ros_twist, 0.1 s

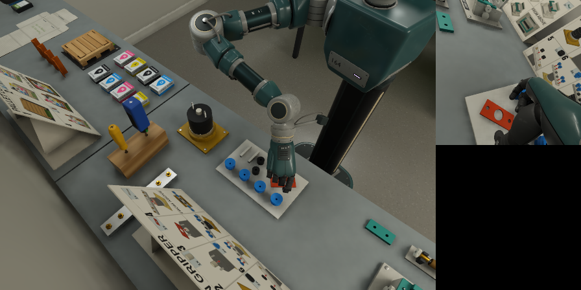R 394 112 41, -2 0 -100, 60 80 -1, 42, tips 15 7 120, 15 84 119, 6 44 74, -10 40 66, -21 39 60. Base. Camera 731 334 765, -28 -50 -82, -83 56 -6

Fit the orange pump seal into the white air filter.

twist: {linear: {x: 0.004, y: 0.007, z: -0.026}, angular: {x: 0.00, y: 0.00, z: 0.00}}
gripper: {position: 0.031}
thumb: {thumb_x: 0.001, thumb_y: 0.007, thumb_z: -0.013}
index: {index_x: -0.016, index_y: 0.038, index_z: 0.026}
middle: {middle_x: 0.000, middle_y: 0.000, middle_z: 0.000}
ring: {ring_x: 0.000, ring_y: 0.000, ring_z: 0.000}
little: {little_x: 0.000, little_y: 0.000, little_z: 0.000}
cmd_vel: {linear: {x: 0.000, y: 0.000}, angular: {z: 0.00}}
